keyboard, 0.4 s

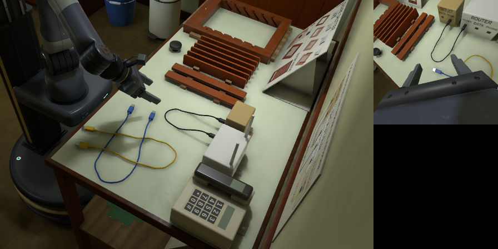R -30 776 808, 67 70 24, 34 0 -94, 76. Base. Camera 923, 8 75 66, 99 -10 0

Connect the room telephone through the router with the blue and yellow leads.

> f25 s1 q16 x18
